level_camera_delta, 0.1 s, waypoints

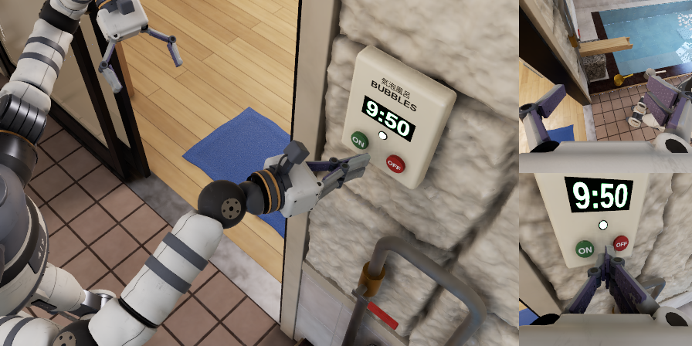R 146 663 514, 88 18 44, 45 0 -89, 0. L -219 722 776, 41 65 -64, -84 -1 -55, 120. Camera 1854, -1 80 60, 100 1 0

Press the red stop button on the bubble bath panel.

R525501480500500500500 L500500500
